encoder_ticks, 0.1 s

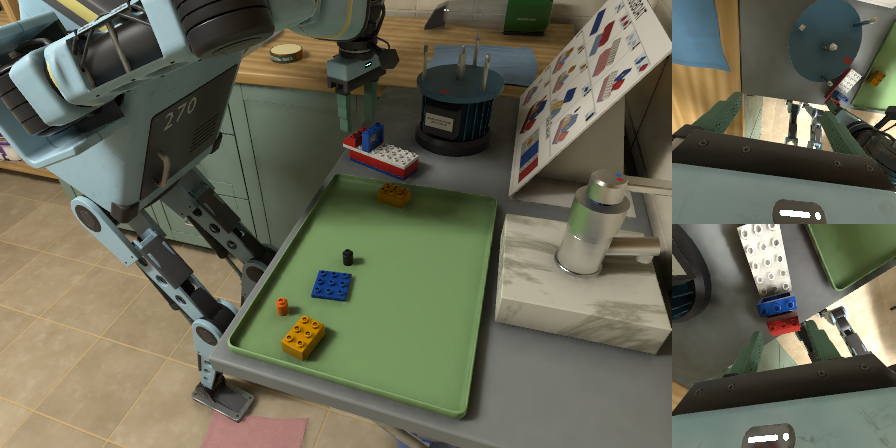R joints 142 -2 -103 91 114 -77 105, 413 88 82, 0 -2 -100, -30 -95 2, 60. L joints 159 47 -99 88 -63 111 -135, 483 294 301, 0 0 -100, 0 -100 0, 110. Torso joints 377. Camera 717 -649 475, -34 69 -63, 91 40 -5
3667,2020,872,3088,3341,1169,3247,60,3859,2579,927,3053,1337,3312,510,110,377

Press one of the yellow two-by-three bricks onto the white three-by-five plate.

3690,2055,881,3103,3361,1152,3222,60,3857,2578,926,3054,1336,3311,511,110,378
